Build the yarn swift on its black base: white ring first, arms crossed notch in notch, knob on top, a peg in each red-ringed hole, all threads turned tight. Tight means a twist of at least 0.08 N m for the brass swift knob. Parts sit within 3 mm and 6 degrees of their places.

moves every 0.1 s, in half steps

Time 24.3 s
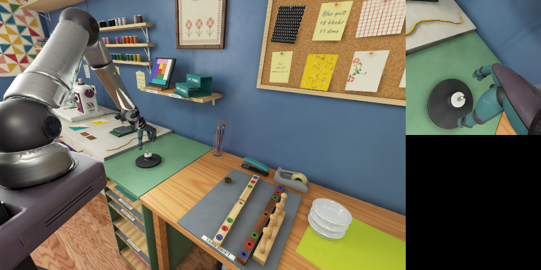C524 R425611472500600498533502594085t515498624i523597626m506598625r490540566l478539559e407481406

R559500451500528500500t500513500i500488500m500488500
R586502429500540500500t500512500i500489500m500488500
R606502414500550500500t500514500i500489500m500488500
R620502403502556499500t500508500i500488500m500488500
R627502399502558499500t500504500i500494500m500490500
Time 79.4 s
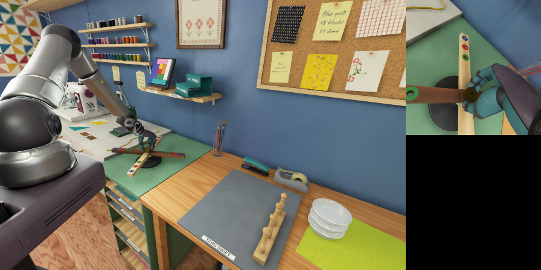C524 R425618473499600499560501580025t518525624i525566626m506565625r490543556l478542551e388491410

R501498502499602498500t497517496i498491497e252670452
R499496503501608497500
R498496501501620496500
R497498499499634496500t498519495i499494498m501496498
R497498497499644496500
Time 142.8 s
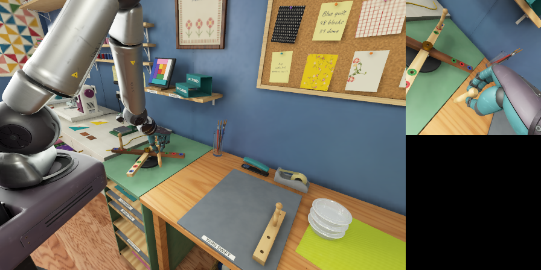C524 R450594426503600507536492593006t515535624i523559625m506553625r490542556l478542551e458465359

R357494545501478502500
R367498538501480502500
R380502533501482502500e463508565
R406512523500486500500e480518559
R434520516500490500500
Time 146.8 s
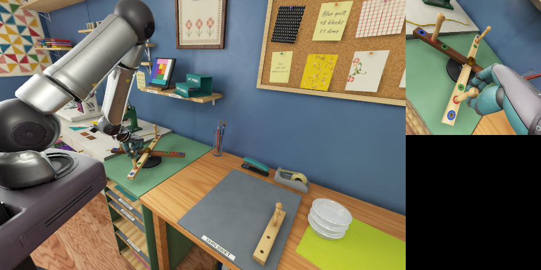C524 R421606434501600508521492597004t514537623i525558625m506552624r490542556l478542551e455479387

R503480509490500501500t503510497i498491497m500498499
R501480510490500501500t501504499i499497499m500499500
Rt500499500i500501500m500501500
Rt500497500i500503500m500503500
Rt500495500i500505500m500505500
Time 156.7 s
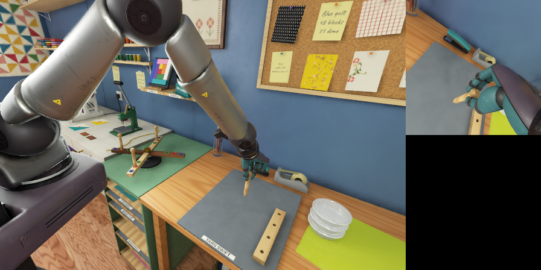C524 R541598388499600501568500574007t515536625i524557625m506557626r490543556l478542551e478482326

R394490607501484502500
R394492607501484502500
R394490607501482502500
R396492604503482501500
R394492605503482501500
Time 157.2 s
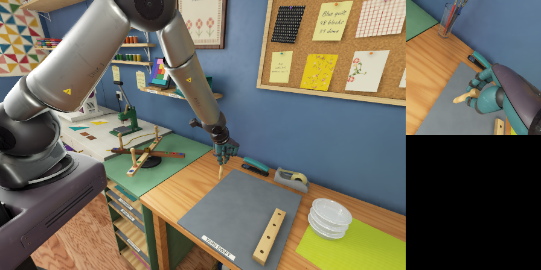C524 R519596411498600502558500582007t515536625i524557625m506557626r490543556l478542551e474477340

R394492607502484499500
R394490607500484500500t499512496
R394490607501482502500
R396490604503482501500
R396492604503482501500
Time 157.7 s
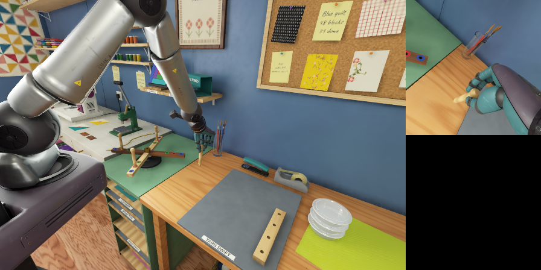C524 R499595432497600502548499588007t515536625i524557625m506557626r490543556l478542551e467473358

R396492604503484501500
R396490606501484502500
R396490606500482500500
R399494601500482500500
R408498592502484499500
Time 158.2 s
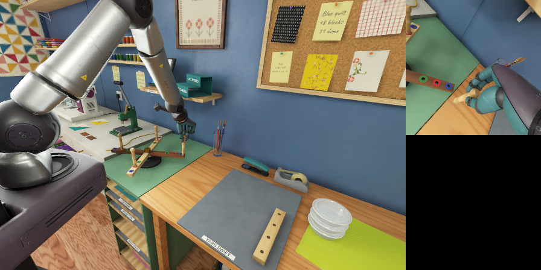C524 R477594454496600502537499593007t515536625i524557625m506557626r490543556l478542551e456472377

R422506576503488501500
R441516558503492501500
R463520535
R480514517500496500500
hold
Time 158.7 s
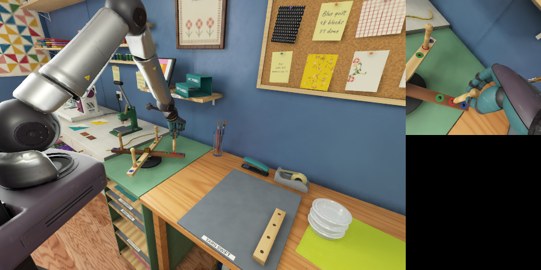C524 R464596468496600503530499595007t515536625i524557625m506557626r490543556l478542551e450475387

hold
hold
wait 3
R501500496
hold
hold
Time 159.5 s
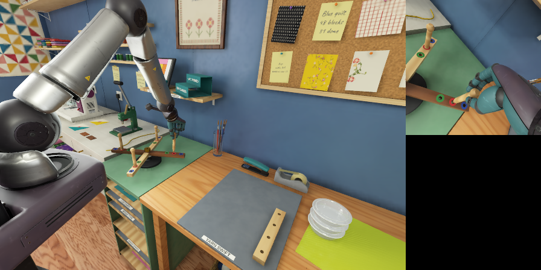C524 R464597468496600503529499596007t515536625i524557625m506557626r490543556l478542551e450476387

R501498497
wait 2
R500506500
R498516501
R498522501
R497524499
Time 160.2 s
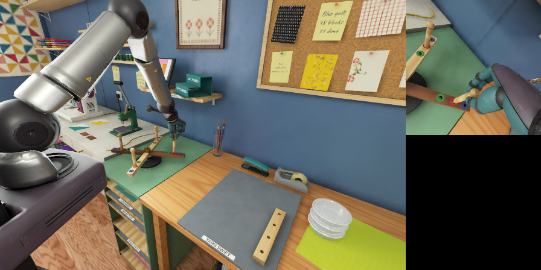C524 R464599468496600503529499596007t515536625i524557625m506557626r490543556l478542551e451477388

R499522498
R499522498
R499514498
hold
hold
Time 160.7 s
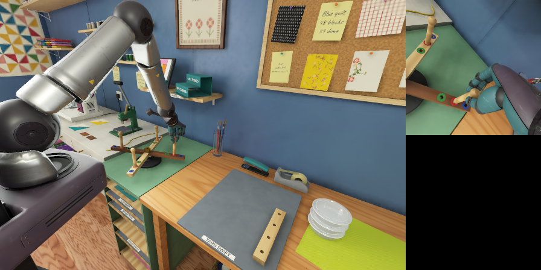C524 R464603468496600503529499596007t515536625i524557625m506557626r490543556l478542551e453480389

hold
hold
hold
R499508498t499516494i498492497m500491495
R499514498t499517494m500490495
R499520496
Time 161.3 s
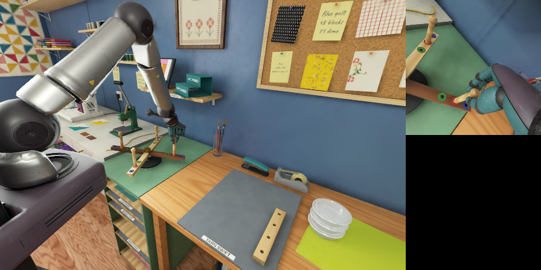C524 R463604468496600503529499596006t514536624i523557625m507557626r490543556l478542551e453481389

R499520496
R499516496
hold
hold
hold
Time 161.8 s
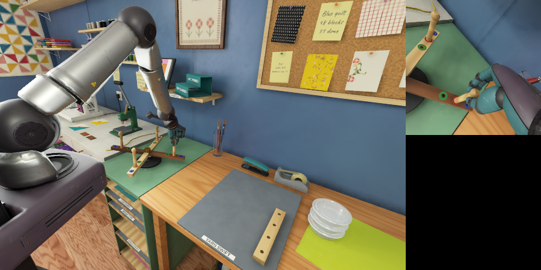C524 R463606468496600503529499596006t514536624i523557625m507557626r490543556l478542551e455482390

hold
hold
R493490498500502494500
R487480500499502490500t500513496i499494498m499492497e458478512
R487478500499500490500t500504499i500498499m500497499e460478511
Rt500499500i500501500m500501500
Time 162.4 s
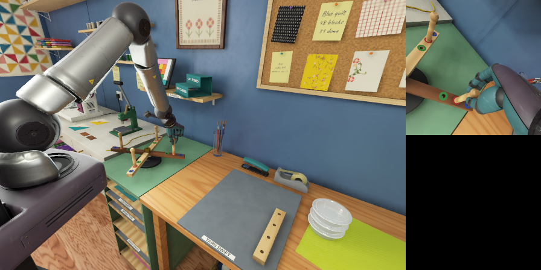C524 R462604468500600502529498596007t514535625i524557625m507558626r490543556l478542551e450480391

Rt500497500i500503500m500503500
R499498498t500496500i500505500m500505500
Rt500489499i501513500m500513499r500498504l500500503
Rt501491499i500510500m499510499l500499503
Rt501495499i499505500m499505499r500498506l501498506
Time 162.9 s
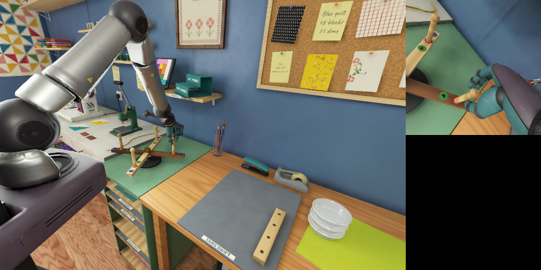C524 R462604468501600502529498596029t514525624i524569625m507570625r490541559l478541553e449479391

Rt501499500l500499503
Rm500499500r500500504l500500503
R499494498r500500502l500500502
R499476498r500500502
R499452498r500500502
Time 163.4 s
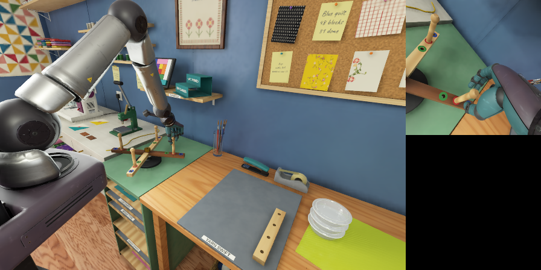C524 R462603468501600502529498596030t515524624i523569625m506569625r490541564l478540558e448478391

R499426498498500501500l501500501
R497412492t500493500i500507500m500507500
R487414468496500501500t500481500i500519500m500519500l500499501
R475426439t500482500i500519500m500518500
R463442409t500488500
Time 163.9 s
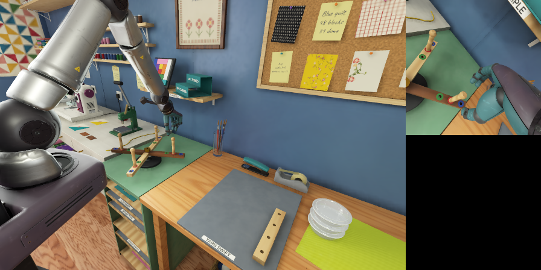C524 R460587464500600501529499596062t515509624i523586625m507585625r490541566l478539559e438466383

R458458392
R453468385
R454472387
R459478402
R468482422
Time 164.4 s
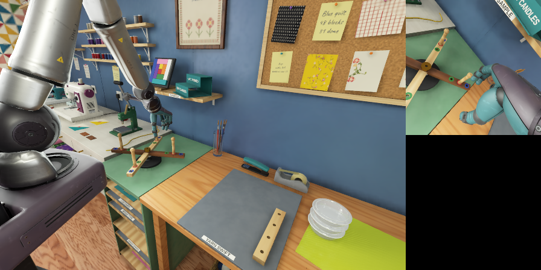C524 R451579442501600501529499596070t515504624i523590625m507589625r490541566l478539560e434455365

R480490452
hold
hold
hold
hold
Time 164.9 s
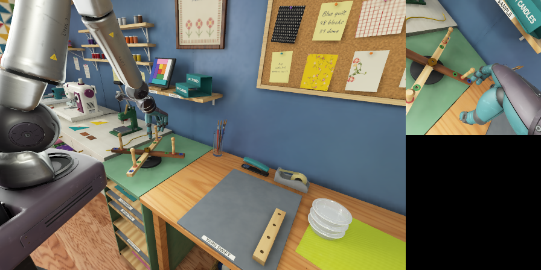C524 R448578436500600500529500596070t515504624i523590625m507589625r490541566l478539560e433453360

hold
hold
hold
hold
hold
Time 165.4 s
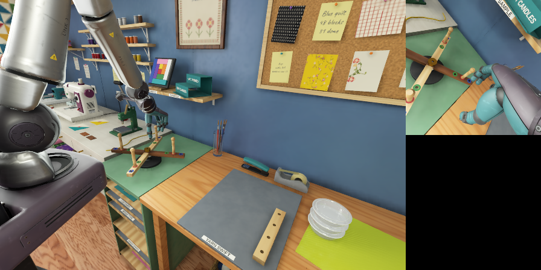C524 R448578436500600500529500596070t515504624i523590625m507589625r490541566l478539560e433453360

done
